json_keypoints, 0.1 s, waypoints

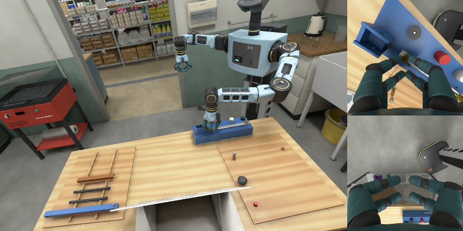R 362 -341 234, 0 0 -100, -87 50 0, 13, tips 19 -15 109, 19 14 109, -19 15 109, -19 -15 109. L 554 142 92, 0 0 -100, -99 -16 0, 11, tips 19 13 131, 19 -14 131, -19 -7 129, -19 8 128. Base. Camera 1083 678 770, -39 -70 -60, -81 57 -14
{"right": {"points": [362.3, -340.7, 354.4, 376.5, -348.7, 234.4, 348.2, -332.4, 234.4], "thumb": [18.6, -14.7, 108.9], "index": [18.6, 14.1, 108.8], "middle": [-18.6, 14.8, 108.8], "ring": [-18.6, -14.8, 108.7]}, "left": {"points": [554.1, 141.4, 212.5, 538.3, 139.2, 92.5, 568.8, 144.2, 92.4], "thumb": [19.0, 13.5, 130.8], "index": [18.6, -13.6, 130.6], "middle": [-18.6, -7.1, 128.6], "ring": [-18.6, 7.5, 128.5]}, "base": [0.0, 0.0, 0.000]}

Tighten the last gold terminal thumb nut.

{"right": {"points": [362.7, -340.1, 354.4, 376.9, -348.2, 234.4, 348.7, -331.9, 234.4], "thumb": [18.6, -14.1, 108.8], "index": [18.6, 14.2, 108.8], "middle": [-18.6, 14.0, 108.4], "ring": [-18.6, -14.4, 108.3]}, "left": {"points": [553.5, 141.5, 212.4, 543.2, 140.0, 92.4, 563.0, 143.2, 92.4], "thumb": [18.1, 8.0, 128.7], "index": [18.6, -6.2, 127.5], "middle": [-18.6, -6.8, 128.2], "ring": [-18.6, 7.2, 128.1]}, "base": [-0.6, 0.5, 0.000]}
